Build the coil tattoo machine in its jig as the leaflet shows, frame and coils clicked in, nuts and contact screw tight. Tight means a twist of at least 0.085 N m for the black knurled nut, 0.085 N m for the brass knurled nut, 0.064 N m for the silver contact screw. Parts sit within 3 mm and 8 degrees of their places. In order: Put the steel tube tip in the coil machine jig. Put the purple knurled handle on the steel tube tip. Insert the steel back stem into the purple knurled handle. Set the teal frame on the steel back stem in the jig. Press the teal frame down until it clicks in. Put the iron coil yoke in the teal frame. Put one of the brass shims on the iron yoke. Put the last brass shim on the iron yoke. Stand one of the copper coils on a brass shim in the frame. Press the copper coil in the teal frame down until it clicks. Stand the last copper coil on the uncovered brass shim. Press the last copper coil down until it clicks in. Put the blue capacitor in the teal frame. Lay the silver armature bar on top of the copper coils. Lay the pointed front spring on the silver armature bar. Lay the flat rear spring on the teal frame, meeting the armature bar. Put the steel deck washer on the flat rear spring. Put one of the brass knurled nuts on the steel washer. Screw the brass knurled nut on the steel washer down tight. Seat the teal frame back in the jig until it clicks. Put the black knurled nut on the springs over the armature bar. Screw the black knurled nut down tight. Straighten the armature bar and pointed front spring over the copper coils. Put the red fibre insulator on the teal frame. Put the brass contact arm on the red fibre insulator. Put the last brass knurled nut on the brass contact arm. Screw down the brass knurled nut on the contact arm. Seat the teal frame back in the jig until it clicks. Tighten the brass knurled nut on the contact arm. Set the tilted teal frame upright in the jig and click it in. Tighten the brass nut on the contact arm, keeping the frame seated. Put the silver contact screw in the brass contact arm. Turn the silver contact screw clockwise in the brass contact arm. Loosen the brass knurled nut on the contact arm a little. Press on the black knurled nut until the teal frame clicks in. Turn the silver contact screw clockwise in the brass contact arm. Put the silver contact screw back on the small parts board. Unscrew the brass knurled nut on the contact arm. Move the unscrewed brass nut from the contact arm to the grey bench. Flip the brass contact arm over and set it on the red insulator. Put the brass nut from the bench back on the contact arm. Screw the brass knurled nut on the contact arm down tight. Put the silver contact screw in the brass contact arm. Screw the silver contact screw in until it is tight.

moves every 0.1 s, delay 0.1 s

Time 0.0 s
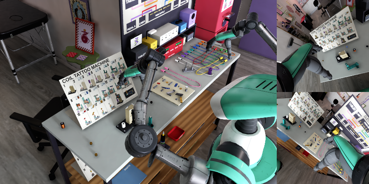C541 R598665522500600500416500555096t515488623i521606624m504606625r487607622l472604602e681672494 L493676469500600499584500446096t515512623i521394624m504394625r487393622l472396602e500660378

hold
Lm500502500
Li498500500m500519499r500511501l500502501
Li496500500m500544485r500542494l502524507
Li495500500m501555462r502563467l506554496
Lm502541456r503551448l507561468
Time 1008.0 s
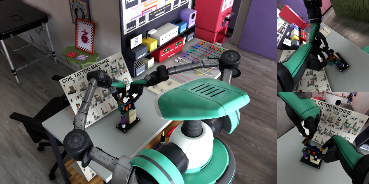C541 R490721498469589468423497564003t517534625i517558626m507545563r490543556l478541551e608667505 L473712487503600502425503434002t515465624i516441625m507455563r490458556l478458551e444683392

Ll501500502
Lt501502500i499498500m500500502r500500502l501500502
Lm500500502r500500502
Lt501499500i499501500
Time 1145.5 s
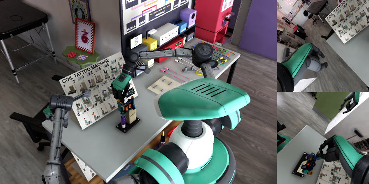C541 R477710484499600496434496425000t507536624i523557626m507545572r490541565l479540557e574658507 L421687422500600499562499421010t515471624i515436626m507456574r490460566l479461559e442675327

Rt508506498
Rt508507498i496494498
hold
Rt506508497
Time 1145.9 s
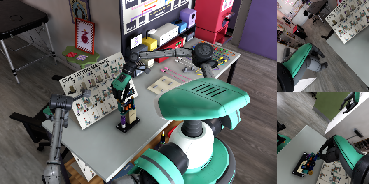C541 R477710484499600496434496425002t513534624i517559626m507545572r490541565l479540557e574658507 L421687422500600499562499421010t515471624i515436626m507456574r490460566l479461559e442675327

Rt502497500i499503500
Rt501494500i499506500
Rt499495500i500505500
Rt494498500i505503500
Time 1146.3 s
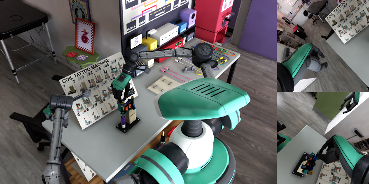C541 R477710484499600496434496425008t516530624i515562626m507545572r490541565l479540557e574658507 L421687423500600499562499421010t515471624i515436626m507456574r490460566l479461559e442675327

Rt489502500i510498500
Rt488506500i512494500
Rt492507500i508493500
Rt499508499i502493499
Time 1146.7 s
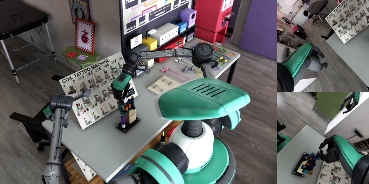C541 R477710484499600496434496425005t504532624i527560626m507545572r490541565l479540557e574658507 L421687423500600499562499421010t515471624i515436626m507456574r490460566l479461559e442675327

Rt505509499i497492498
Rt507510499i494491498
Rt507505500i496495499
Rt507504499
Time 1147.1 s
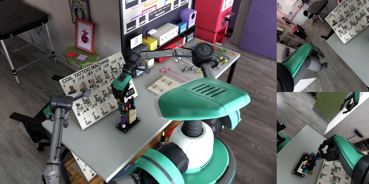C541 R477710484499600496434496425000t505539624i525555626m507545572r490541565l479540557e574658507 L421687423500600499562499421010t515471624i515436626m507456574r490460566l479461559e442675327

Ri497496498
Rt508504498i496495497
Rt508505498i495495497
Rt508505498i495494497
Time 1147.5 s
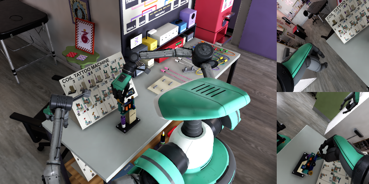C541 R477710484499600496434496425000t508536624i523557626m507545572r490541565l479540557e574658507 L421687422500600499562499421010t515471624i515436626m507456574r490460566l479461559e442675327

Rt508507498i496494498
Ri497493498
Rt506508497
Rt502498500i498502500
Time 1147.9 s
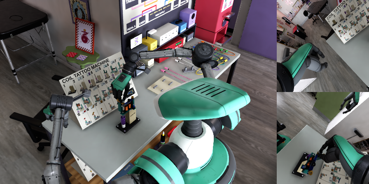C541 R477710484499600496434496425003t514534624i517559626m507545572r490541565l479540557e574658507 L421687423500600499562499421010t515471624i515436626m507456574r490460566l479461559e442675327

Rt501495500i499505500
Rt500495500
Rt497497500i504504500
Rt491501500i508500500
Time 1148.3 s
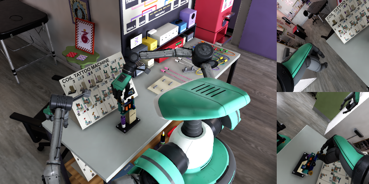C541 R477710484499600496434496425009t515530624i515563626m507545572r490541565l479540557e574658507 L421687422500600499562499421010t515471624i515436626m507456574r490460566l479461559e442675327

R500500500t488505500i512496500
Rt489507500i510494500
Rt496507499i504493499
Rt503508499i498492498
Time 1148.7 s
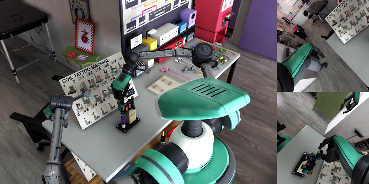C541 R477710484499600496434496425003t502534624i529559626m507545572r490541565l479540557e574658507 L421687423500600499562499421010t515471624i515436626m507456574r490460566l479461559e442675327

Rt507509499i495491498
Rt508507500
Ri496495499
Rt506504499i496496498
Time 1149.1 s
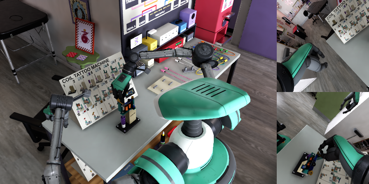C541 R477710484499600496434496425000t506537625i525555626m507545572r490541565l479540557e574658507 L421687422500600499562499421010t515471624i515436626m507456574r490460566l479461559e442675327

Rt507504498
Rt508505497i496495497
Rt509506497i496495497
Ri495494498
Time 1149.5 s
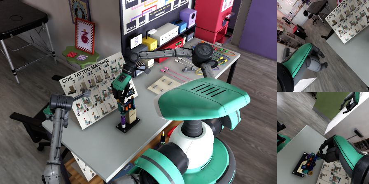C541 R477710484499600496434496425001t509535624i522557626m507545572r490541565l479540557e574658507 L421687422500600499562499421010t515471624i515436626m507456574r490460566l479461559e442675327

Rt507507498i496493498
Rt506508498
Rt502499500i498501500
Rt501496500i499503500
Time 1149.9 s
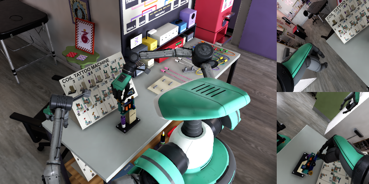C541 R477710484499600496434496425003t515534624i516559626m507545572r490541565l479540557e574658507 L421687423500600499562499421010t515471624i515436626m507456574r490460566l479461559e442675327

Rt500495500i499505500
Rt499496500i502504500
Rt493499500i506502500
Rt489503500i511497500
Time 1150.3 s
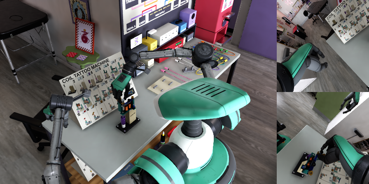C541 R477710484499600496434496425010t515529624i516564626m507545572r490541565l479540557e574658507 L421687422500600499562499421010t515471624i515436626m507456574r490460566l479461559e442675327

Rt487506500i511494500
Rt493507499i507493499
Rt500508500i500493499
Rt506509499i496492498
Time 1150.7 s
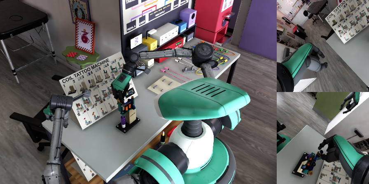C541 R477710484499600496434496425002t502534624i529557626m507545572r490541565l479540557e574658507 L421687423500600499562499421010t515471624i515436626m507456574r490460566l479461559e442675327

Rt508510499i495491498
Rt507506499i496495499
Rt507504499
Rt507504499i496496498
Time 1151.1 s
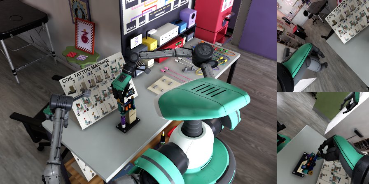C541 R477710484499600496434496425000t506538624i525555626m507545572r490541565l479540557e574658507 L421687422500600499562499421010t515471624i515436626m507456574r490460566l479461559e442675327

Rt507505498i496495497
Rt508506498i496495497
Rt508506497i496494497
Rt508507497i496494497
